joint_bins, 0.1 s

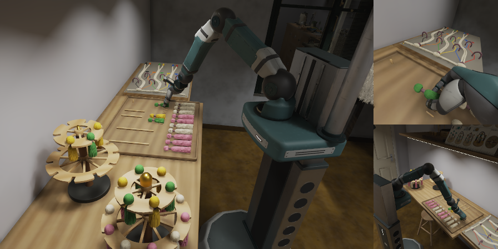R joints 60 53 98 -6 49, 399 -524 23, 46 11 -88, -14 -97 -19, 9, tips 15 29 124, 16 64 125, 6 44 68. Torso joints 708. Base. Camera 568 741 658, -20 -83 -51, -98 20 6

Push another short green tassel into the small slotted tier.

128 126 129 129 128 0 129 130 127 128 126 128 128 128 128 128 128 128 128
